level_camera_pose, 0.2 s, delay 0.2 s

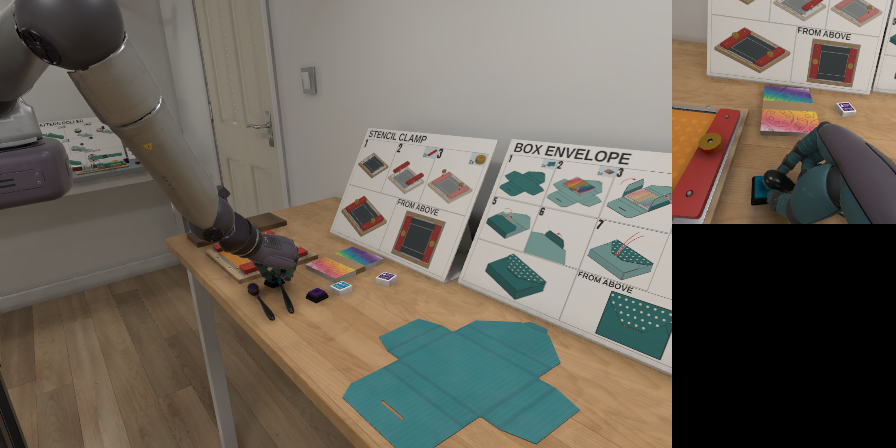R -152 389 863, -15 87 46, 95 -1 32, 8, tips 15 30 124, 16 61 126, 6 44 67, -9 40 59, -21 40 53. Base. Camera 419, -2 32 95, 100 8 0
R462597466485587546595499532008t500500500i500500500m500500500r500500500l500500500 B500500500

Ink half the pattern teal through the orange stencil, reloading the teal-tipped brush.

R461597467487592538595500532000t501510497i502490497m500501497r499501498l500502498
